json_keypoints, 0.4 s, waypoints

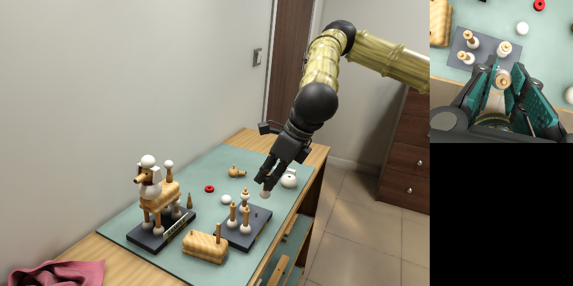R 708 -140 164, 33 -18 -93, -47 -88 1, 21. Camera 817 497 549, 4 -91 -42, -100 -5 2
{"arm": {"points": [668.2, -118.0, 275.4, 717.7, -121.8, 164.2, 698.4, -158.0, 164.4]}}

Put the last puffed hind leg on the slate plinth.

{"arm": {"points": [677.8, -123.9, 243.8, 721.3, -137.6, 132.4, 711.7, -155.2, 132.6]}}
